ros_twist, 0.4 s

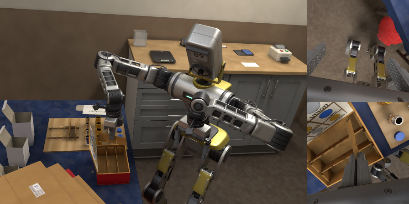R 405 -222 140, 0 0 -100, -89 -46 0, 2. L 376 147 263, 0 0 -100, 0 -100 0, 110. Base. Camera 1248 521 995, -72 -47 -50, -59 80 11

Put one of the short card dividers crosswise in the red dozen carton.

right_twist: {linear: {x: 0.143, y: 0.153, z: -0.034}, angular: {x: 0.00, y: 0.00, z: 0.65}}
right_gripper: {position: 0.000}
left_twist: {linear: {x: 0.000, y: 0.000, z: 0.000}, angular: {x: 0.00, y: 0.00, z: 0.00}}
left_gripper: {position: 0.110}
cmd_vel: {linear: {x: 0.000, y: 0.000}, angular: {z: 0.000}}
